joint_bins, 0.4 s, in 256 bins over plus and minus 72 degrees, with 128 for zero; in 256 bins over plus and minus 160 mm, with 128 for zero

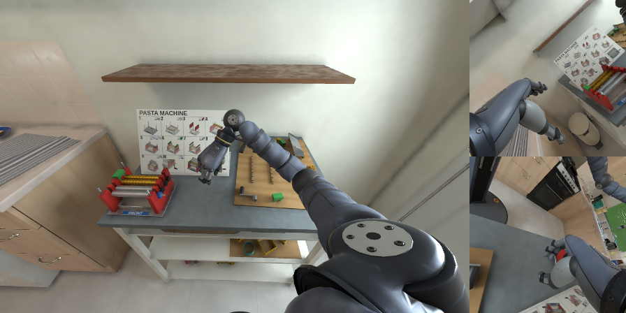R joints 49 39 -28 95 93 -100 -77, 515 -203 117, 23 9 -97, -40 92 -1, 33, tips 15 23 124, 23 71 125, 7 71 125, -10 40 66, -22 39 59. L joints 82 41 -38 52 97 -80 -44, 693 321 312, 24 -29 -93, -59 71 -38, 96, tips 15 12 123, 21 -106 124, 4 -106 125, -13 -107 122, -28 -104 102. Torso joints 683. Base. Head -33 39. Camera 122 -47 546, 65 -43 -63, -55 -84 0

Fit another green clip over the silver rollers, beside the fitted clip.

136 158 100 126 160 118 89 87 128 128 128 128 128 128 128 128 128 128 128 128 128 128 128 128 128 128 128 128 128 128 255 128 128 128 128 128 128 128 128 128 128 128 128 128 128 128 128 128 128 128 128 128
